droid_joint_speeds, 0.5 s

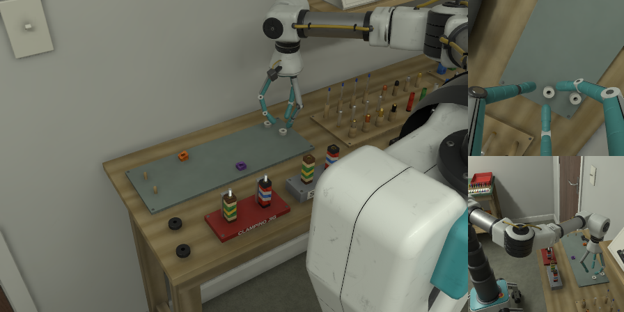R joints 72 54 -80 80 81 -83 33, 621 -442 56, -1 0 -100, 99 -15 -1, 35, tips 0 -24 200, 21 12 200, -21 12 199. Torso joints 420. Camera -102 308 748, 61 -49 -62, -63 -78 -1

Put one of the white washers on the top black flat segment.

[0.00, -0.02, 0.01, -0.05, 0.00, 0.01, -0.04, 0.80, 0.000, 0.000, 0.000, 0.000, 0.000, 0.000, 0.000, 0.000, 0.000, 0.000]
